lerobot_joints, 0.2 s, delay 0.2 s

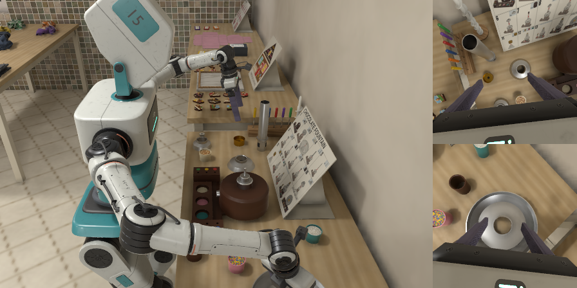R joints 98 66 -113 73 -69 60 -41, 556 -449 75, 27 23 -94, 66 -75 1, 95. L joints 86 70 -64 110 -93 100 30, 459 355 234, 24 -1 -97, -14 -99 -3, 128. Torso joints 330. Base. Camera 336 -1056 910, 1 86 -51, 100 -2 0
{"right_j1.pos": 98.0, "right_j2.pos": 65.6, "right_j3.pos": -113.1, "right_j4.pos": 72.8, "right_j5.pos": -68.6, "right_j6.pos": 59.6, "right_j7.pos": -40.6, "right_grip.pos": 74, "left_j1.pos": 85.6, "left_j2.pos": 70.0, "left_j3.pos": -63.8, "left_j4.pos": 110.5, "left_j5.pos": -92.6, "left_j6.pos": 100.1, "left_j7.pos": 30.4, "left_grip.pos": 100, "t1.pos": 330.4, "forward.pos": 0.0, "left.pos": 0.0, "turn_left.pos": 0.0}

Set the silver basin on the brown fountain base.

{"right_j1.pos": 93.0, "right_j2.pos": 62.9, "right_j3.pos": -112.9, "right_j4.pos": 69.9, "right_j5.pos": -67.6, "right_j6.pos": 55.7, "right_j7.pos": -42.4, "right_grip.pos": 74, "left_j1.pos": 85.6, "left_j2.pos": 70.0, "left_j3.pos": -63.8, "left_j4.pos": 110.5, "left_j5.pos": -92.6, "left_j6.pos": 100.1, "left_j7.pos": 30.4, "left_grip.pos": 100, "t1.pos": 330.4, "forward.pos": -0.1, "left.pos": 0.0, "turn_left.pos": 0.0}
